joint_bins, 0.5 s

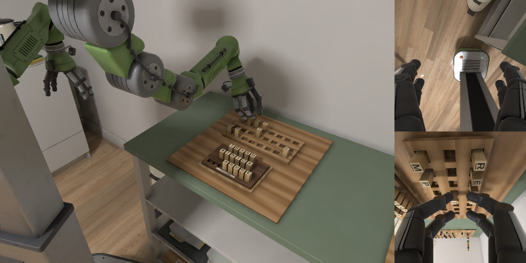R joints 20 28 11 62 104 129 132, 516 -490 92, -21 -44 -87, 90 -43 -1, 20, tips 18 -18 147, 18 18 146, -18 18 146, -18 -17 146. L joints -10 -55 92 80 107 162 -153, 360 147 192, 0 0 -100, 0 -100 0, 126, tips 18 74 147, 18 -74 147, -18 -74 147, -18 74 147. Torso joints 796. Base. Camera -405 -518 665, 79 21 -58, 24 -97 -2

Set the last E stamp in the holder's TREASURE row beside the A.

127 157 104 96 151 92 164 40 128 128 128 128 128 128 128 128 128 128 128 128 128 128 128 128 128 128 128 255 128 128 128 128 128 128 128 128 128 128 128 128 128 128 128 128
